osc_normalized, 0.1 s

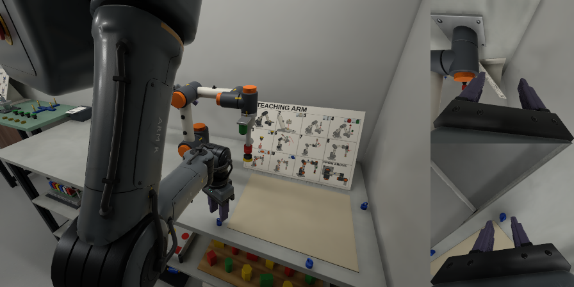R 193 -185 55, 0 -1 -100, 19 98 -1, 38. L 517 223 218, 36 -66 -65, 93 24 27, 72. Base. Camera -169 -490 585, 66 55 -51, 62 -78 -5

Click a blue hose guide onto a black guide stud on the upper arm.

[0.001, 0.000, -0.062, 0.000, 0.000, -0.083, 0.20, 0.000, 0.000, 0.000, 0.000, 0.000, 0.000, -0.52, 0.000, 0.000, 0.000]
